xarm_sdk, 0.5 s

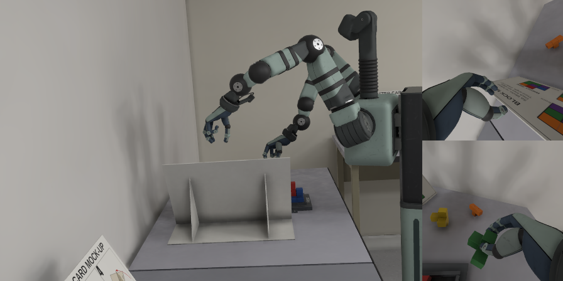R 451 -40 154, 7 49 -87, 99 -13 0, 21, tips 13 23 104, 20 56 105, 6 56 105, -8 36 47. L 468 401 335, -1 0 -100, -100 -1 1, 35, tips 13 -16 104, 20 -63 105, 5 -63 105, -8 -34 55. Base. Camera -262 1930 655, 44 -88 -19, -90 -43 -8
right.set_servo_cartesian([450.8, -40.2, 153.8, 179.9, -29.7, 82.7])
right.set_gripper_position(218)
right.move_thumb(13.0, 22.6, 104.3)
right.move_index(19.9, 55.6, 105.3)
right.move_middle(5.8, 56.1, 105.1)
right.move_ring(-8.4, 35.7, 46.6)
left.set_servo_cartesian([467.6, 401.4, 335.2, 179.7, -0.3, -89.6])
left.set_gripper_position(372)
left.move_thumb(12.9, -15.5, 104.1)
left.move_index(19.6, -63.5, 104.8)
left.move_middle(5.3, -63.3, 105.3)
left.move_ring(-8.4, -33.6, 55.5)
base.move(0.0, 0.0, 0.0)

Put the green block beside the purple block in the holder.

right.set_servo_cartesian([388.3, 3.4, 158.9, 179.9, -30.1, 108.6])
right.set_gripper_position(62)
right.move_thumb(13.8, 36.1, 100.8)
right.move_index(19.0, 48.0, 103.3)
right.move_middle(5.4, 49.6, 103.0)
right.move_ring(-8.3, 35.7, 46.5)
left.set_servo_cartesian([467.6, 401.6, 335.1, 179.7, -0.3, -89.6])
left.set_gripper_position(373)
left.move_thumb(12.8, -14.8, 104.2)
left.move_index(19.6, -63.3, 104.8)
left.move_middle(5.3, -62.7, 105.3)
left.move_ring(-8.4, -33.5, 55.0)
base.move(0.1, 0.0, 0.0)
